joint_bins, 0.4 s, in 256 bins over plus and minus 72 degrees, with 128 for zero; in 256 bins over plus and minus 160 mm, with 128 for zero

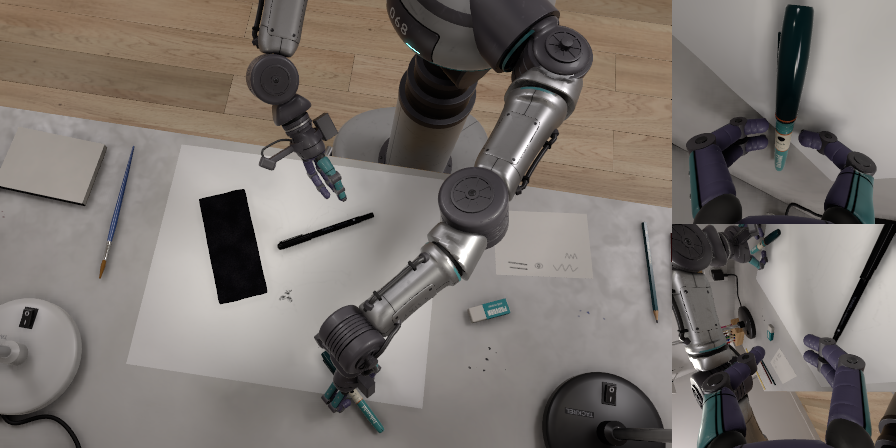R joints 135 -13 32 78 52 -41 82, 356 145 879, 0 79 -61, 0 -61 -79, 31, tips 0 -21 96, 8 21 97, -8 21 97. L joints 92 30 71 28 -90 -74 3, 485 371 752, 16 29 -94, -98 -3 -18, 22, tips 0 16 83, 8 -16 85, -8 -17 85. Torso joints 148. Camera 529 384 1624, -19 -26 -95, -81 58 0

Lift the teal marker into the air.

128 128 128 128 128 128 128 96 128 128 128 128 128 128 128 128 128 128 128 128 128 128 128 128 35 128 124 128 128 132 128 128 132 128 128
